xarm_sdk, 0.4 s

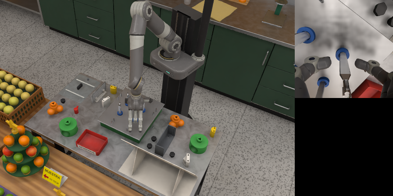R 502 130 105, 5 4 -100, 70 71 7, 49, tips 0 -39 158, 30 121 160, 0 33 160, -30 121 160. Base. Camera 1386 1015 1572, -52 -46 -72, -70 72 4
arm.set_servo_cartesian([502.5, 130.1, 105.1, 176.0, 0.4, 135.3])
arm.set_gripper_position(273)
arm.move_thumb(0.0, -38.8, 158.5)
arm.move_index(30.3, 121.1, 160.0)
arm.move_middle(0.0, 33.5, 159.9)
arm.move_ring(-30.3, 120.6, 160.4)
base.move(0.0, 0.0, 0.0)

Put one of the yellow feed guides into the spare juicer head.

arm.set_servo_cartesian([502.6, 130.7, 164.3, 176.2, 0.3, 135.3])
arm.set_gripper_position(258)
arm.move_thumb(0.0, -36.5, 157.5)
arm.move_index(30.3, 124.2, 157.6)
arm.move_middle(0.0, 33.7, 159.8)
arm.move_ring(-30.3, 124.5, 157.1)
